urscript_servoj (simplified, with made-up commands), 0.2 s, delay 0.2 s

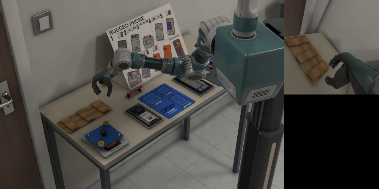R joints -8 34 21 109 13 -80 37, 427 -472 73, -1 0 -100, 70 -71 -1, 34, tips 15 22 124, 24 71 126, 6 72 125, -10 41 66, -21 39 59. Torso joints 759. Base. Camera 743 1048 1205, -25 -76 -60, -94 33 -2
servoj([-0.1410, 0.5864, 0.3633, 1.9004, 0.2318, -1.3989, 0.6479])
rq_move(163)
set_thumb([0.015, 0.022, 0.124])
set_index([0.024, 0.071, 0.126])
set_middle([0.006, 0.072, 0.125])
set_ring([-0.010, 0.041, 0.066])
set_little([-0.021, 0.039, 0.059])
set_torso([0.759])
set_base([0.000, 0.000, 0.0000])

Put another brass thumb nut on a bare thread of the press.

servoj([-0.1233, 0.6119, 0.4812, 1.6999, 0.1757, -1.3556, 0.7255])
rq_move(165)
set_thumb([0.015, 0.023, 0.124])
set_torso([0.761])
set_base([0.000, 0.000, -0.0005])
